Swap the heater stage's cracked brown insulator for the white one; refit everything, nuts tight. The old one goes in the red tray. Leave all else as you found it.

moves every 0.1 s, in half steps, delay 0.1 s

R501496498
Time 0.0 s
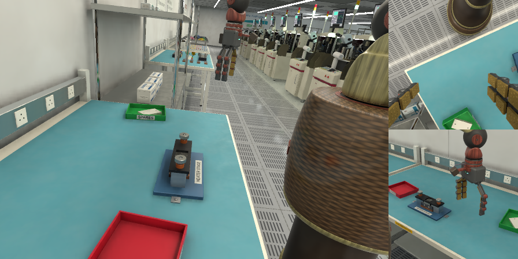C523 R535542502501600499461500408132e580393451

R498496492500506500500
R493496480500514500500
R484498460500528500500
R473496438502546501500
R464496419500560500500
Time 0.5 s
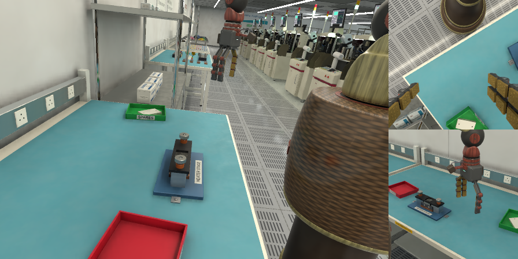C523 R531542495501600500442500419132e578391447

R458496404500572500460
R456498400499578502460
R455498398499578502460
R457498399499578502460
R456498400499580502460
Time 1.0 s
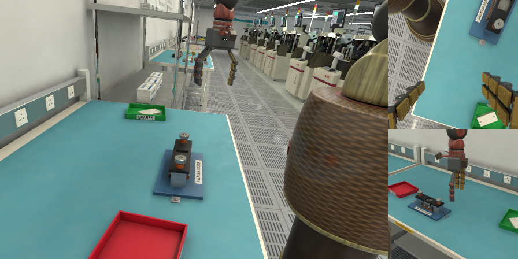C523 R519542468501600501403501478106e574390434

R456500400496582502460
R454504399496584502460
R455512402497588501460
R456522405499592502464
R460534414498596503500
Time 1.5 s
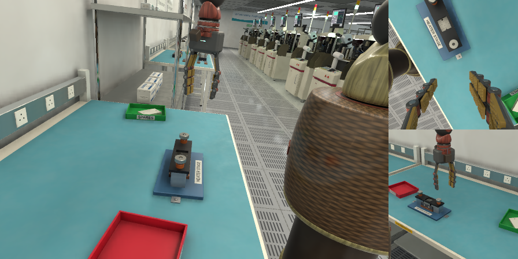C523 R506545441501600501417500556060e566391423

R466548423498598503500
R474556441496592502500
R485562461496580502500
R493554480498560503500
R500538493499538502500
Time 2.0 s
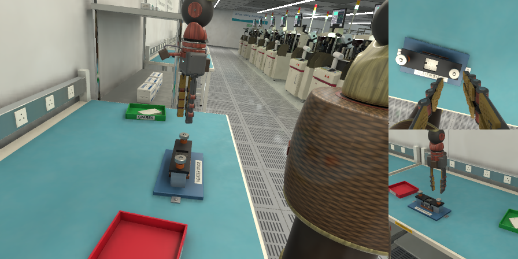C523 R499560427501600500481500598042e553401418

R500518500499520502500
R504506500
hold
hold
hold
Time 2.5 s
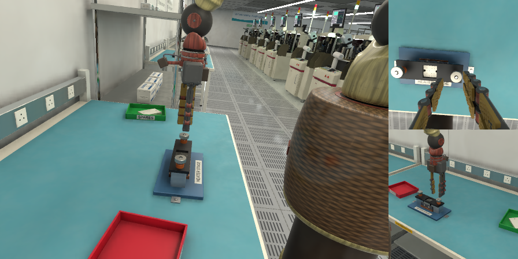C523 R499563426500600500489500599042e551403418

hold
hold
R503494502
R505494503
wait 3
R501510505500504500500
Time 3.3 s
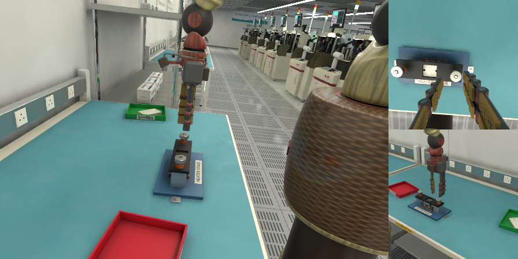C523 R499563427500600500489500599042e552403418

R502524508500508500500
R504536509498508499500
R503538506500506500472
R502530504500504500500
R503516502
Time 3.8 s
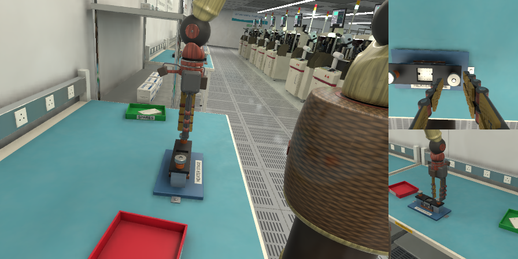C523 R499571428501600500495500600042e546409420

R503506502
hold
hold
hold
hold
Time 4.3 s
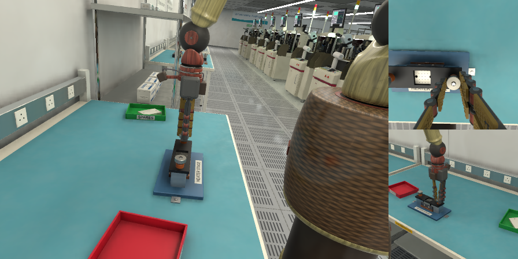C523 R499573428501600499496501600027e545410420

hold
R503496502499454502500
R503496502501408503500
R503496502502390501500
R503496502500390500500
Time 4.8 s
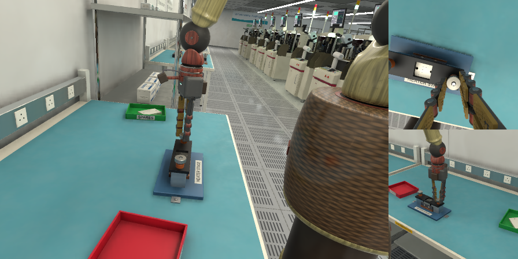C523 R499573428501600499453501589026e545410420

R503496502502390501500
R503496502502390501500
R503496502500390500500
R503496502500390500500
R503496502500390500500
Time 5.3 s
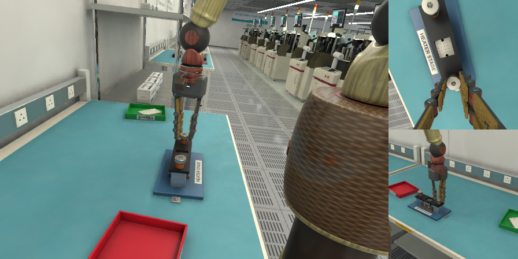C523 R499573428501600500400501505026e546410420

R503496502500390500500
R503496502500390500500
R503496502499390502500
R503496502499390502500
R503496502500390500500
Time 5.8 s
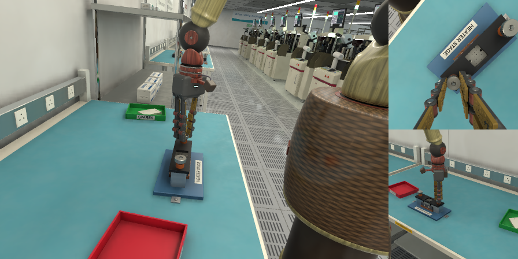C523 R499573429501600500446500416026e546410420

R503496502500390500500
R504496500500390500500
R504496500500390500500
R504496500500390500500
R504496500499390502500
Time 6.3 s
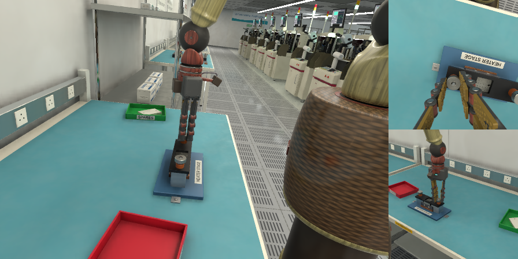C523 R499573428501600500545499411026e546410420

R503496502499392502500
R503496502502392501500
R503496502502390501500
R503496502502390501500
R503496502502390501500
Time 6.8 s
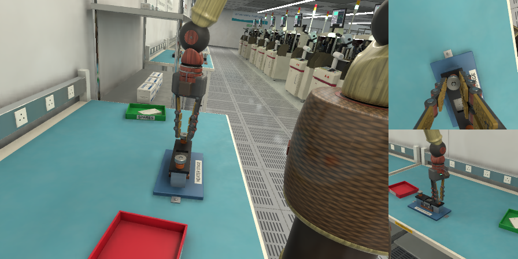C523 R499573428501600499600499494026e546410420

R503496502502390501500
R503496502502390501500
R503496502501390503500
R503496502499398502511
R503496502500444500500
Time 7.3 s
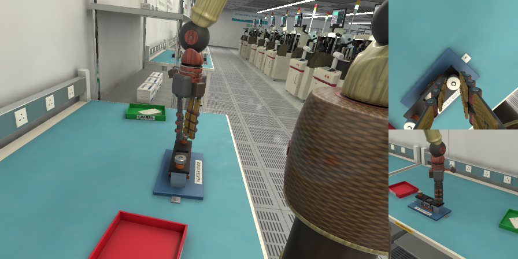C523 R499573428501600499557500582026e546410420

R503496502500500500500
R503496502499552502500
R503496502500590500500
R503496502500606500500
R500496500500608500500
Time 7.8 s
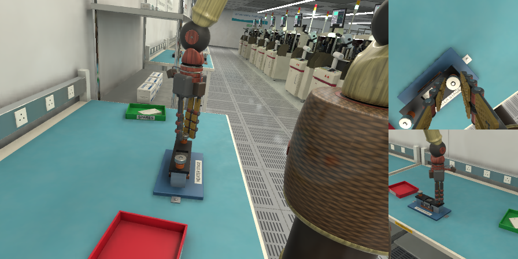C523 R499573428501600499580500560037e546410420

R502496501500608500500
R502498501500608500500
R503498502500608500500
R503496502500608500500
R503496502500608500500
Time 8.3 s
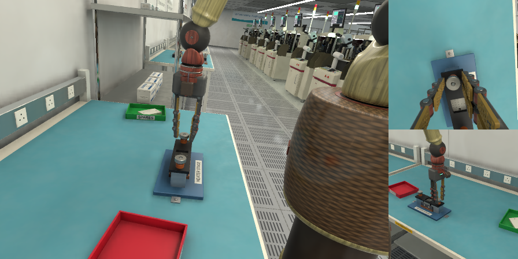C523 R499573428501600500593499463037e546410420

R502496501500608500500
R502498501500608500500
R503498502500608500500
R503496502500608500500
R503496502499608502500
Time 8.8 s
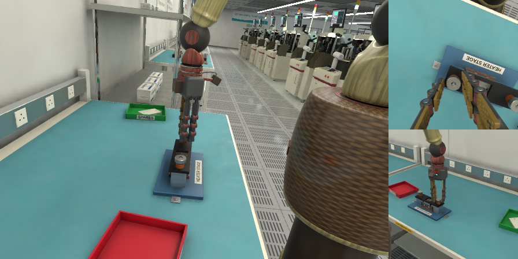C523 R499573429501600500517500401037e546410420

R504496500499608502500
R504498500498608499500
R503496499498608499500
R502496501500608500500
R504496500500608500500
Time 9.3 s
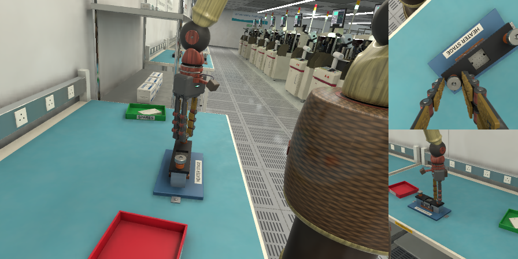C523 R499573428501600500424500435037e546410420

R504498500500608500500
R504498500500608500500
R503496499500608500500
R502496501499608502500
R502496501499608502500
